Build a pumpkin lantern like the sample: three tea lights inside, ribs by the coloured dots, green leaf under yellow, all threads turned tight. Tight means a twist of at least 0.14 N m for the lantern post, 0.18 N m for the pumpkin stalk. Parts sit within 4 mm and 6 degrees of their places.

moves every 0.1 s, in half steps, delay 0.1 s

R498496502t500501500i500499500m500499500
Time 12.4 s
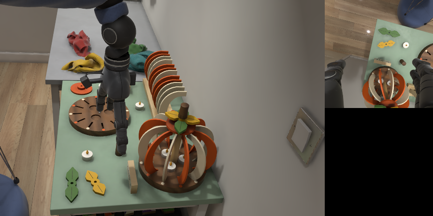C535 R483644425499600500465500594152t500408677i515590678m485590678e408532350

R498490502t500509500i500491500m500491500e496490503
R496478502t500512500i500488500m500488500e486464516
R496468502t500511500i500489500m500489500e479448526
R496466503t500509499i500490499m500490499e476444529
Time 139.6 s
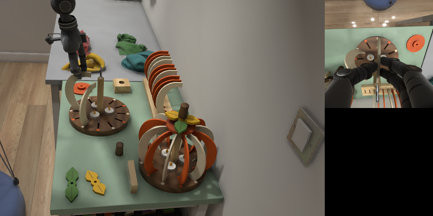C535 R442662518517598507491495599000t500488675i515510677m485509677e455528421

hold
hold
R500498502500498500500
hold
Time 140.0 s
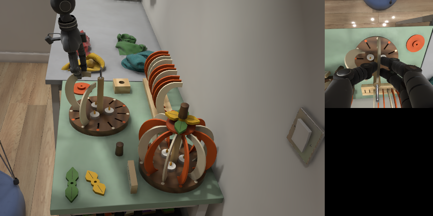C535 R442662518517598507491495599000t500488675i515510677m485509677e455528421

R500498502500498500500
R500500502
R498504502500498500500
R498508502
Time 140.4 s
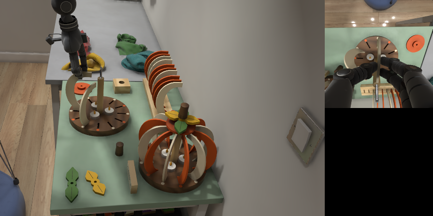C535 R443662518516598507489495599000t500488675i515510677m485509677e455529420

R498510502
R498508502
hold
hold
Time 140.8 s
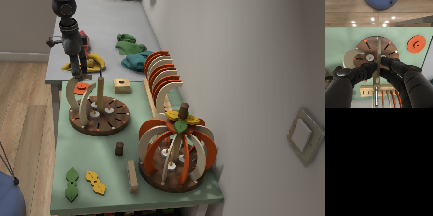C535 R443665518516598507489495599000t500488675i515510677m485509677e456531421

hold
R496504502500500498500
R496512502t500523488i500482491
R496514502
R496512502
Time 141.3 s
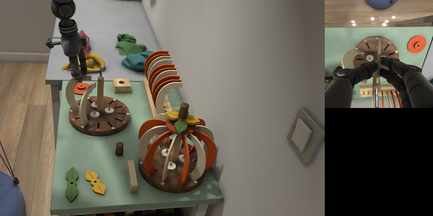C535 R443666518517598507489494599000t500488675i515510677m485509677e457532421

R496506502
hold
R498498502
hold
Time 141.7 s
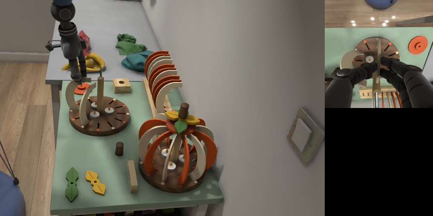C535 R442668518517598507489494599000t500488675i515510677m485509677e457533422

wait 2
Rt500512495i500490496m500490496
Rt500500501i500499500m500499500
Rt500498500i500501500m500501500
Rt500498500i500503500m500503500
Rt500498499i500503499m500503499
hold
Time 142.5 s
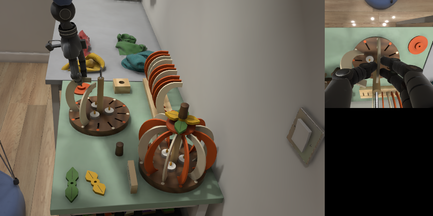C535 R442668518517598507489494599005t500485676i515512677m485512678e457533422

hold
Ri500502501m500503501
R498496502t500499501i500502501m500503501
R498494502t500498501i500503501m500503501
R502482500
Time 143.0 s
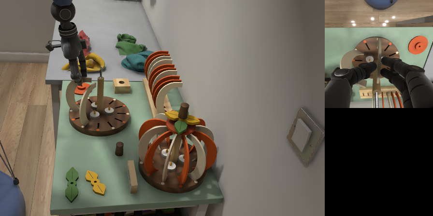C535 R442668518517598507489494599008t500484675i515515677m485514677e457533422

R506468501e488478484
R514448502e480464480
R524432505e475458473
R539424507
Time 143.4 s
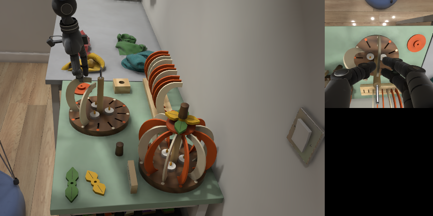C535 R444662518517598507489494599012t500482676i515517678m485516678e455528420

R558428507500498500500
R579442510502498500500
R597462512502498500500e491500475
R607484515502496500500e501510490
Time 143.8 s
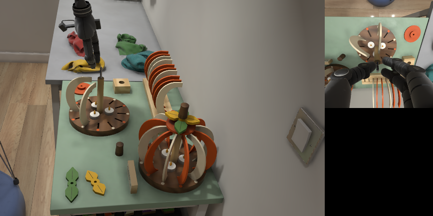C535 R457647519517598509488493599012t500482676i515517678m485516678e450522413

R615502516502496498500e508522497
R617512516502496498500e516532504
R615518514502496498500e517532510
R617520514504496498500e518532514
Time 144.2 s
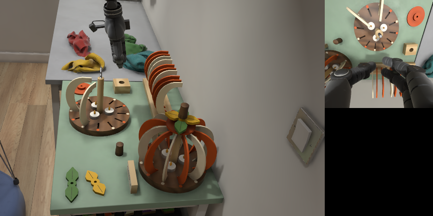C535 R481647522515598510485492599012t500482676i515517678m485516678e452525413

R615520514e522536521
R615520516504496497500e523534529
R615524516e522534533
R605524515502498498500e522534537
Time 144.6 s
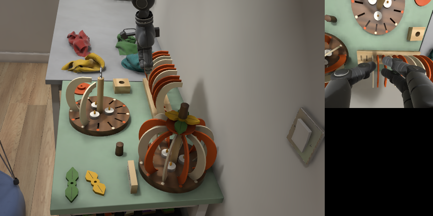C535 R504651524514598513483490598012t500482676i515517678m485516678e456531418

R587524512502498498500e520534535
R561520509e515528524
R536518506500498496500e512522518
R516510504
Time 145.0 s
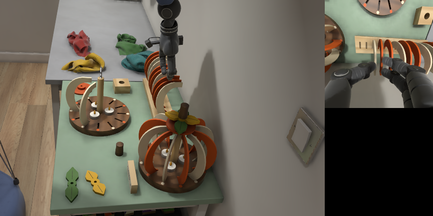C535 R526657527514598515481488597012t500482676i515517678m485516678e459537426

R504504502500500498500
hold
hold
hold
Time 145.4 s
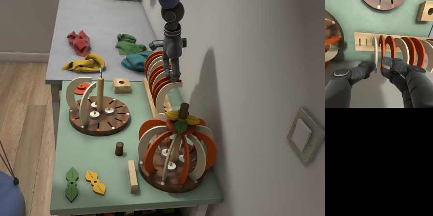C535 R529659527515598515480488597012t500482676i515517678m485516678e460538427

hold
R498502500
R500508496
R503516492
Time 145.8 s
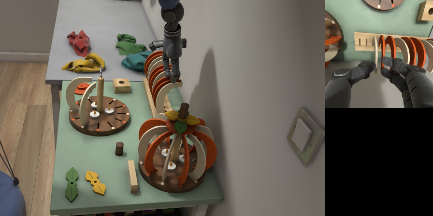C535 R529660527515598515480488597012t500482676i515517678m485516678e460538427

R505520491
R503520488
R502518486
R500516484
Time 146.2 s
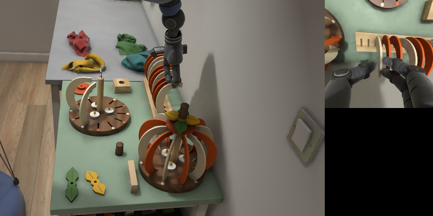C535 R530664525515598515480488597012t500482676i515517678m485516678e461541426

R500514486
R499510490
R501506494
hold
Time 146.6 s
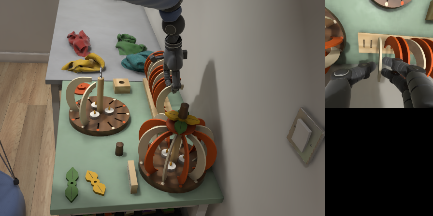C535 R531668521515598515480488597012t500482676i515517678m485516678e461543423

R498498500
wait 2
Rt500503500i500496500m500496500
Rt500504500m500495500
R498498504t500504500i500496500m500495500
Rt500504500i500501500m500499500
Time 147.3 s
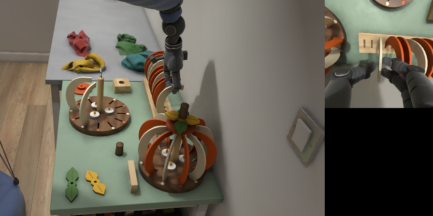C535 R531668521515598515480488597008t500484676i515515678m485514678e461544423

Rt500504500i500501500
Rt500504500
Rt500503499i500497499m500495498
Rt500512494i500488496m500486495
Rt500520489i500481492m500479491
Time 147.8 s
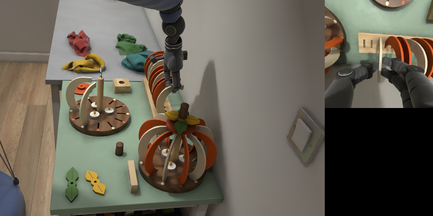C535 R531668521515598515480488597004t500489677i515515678m485514679e461544423

R498496502t500523487i500480491m500478490
Rt500524487m500478490
hold
R498494504
R497494506
R495490505e501498508
